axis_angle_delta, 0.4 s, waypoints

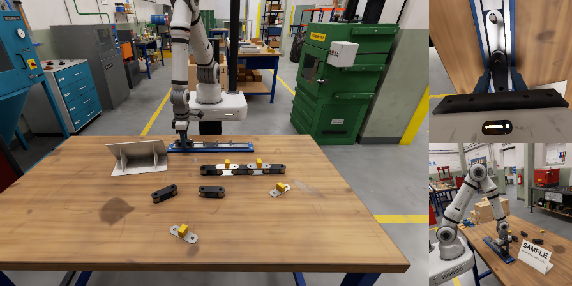R 393 -113 40, -1 0 -100, 100 -2 -1, 42. Base. Camera 1267 33 551, -86 0 -51, 0 100 -1

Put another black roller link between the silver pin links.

position: 0.0 0.0 1.3
base: 0.0 0.0 0.0
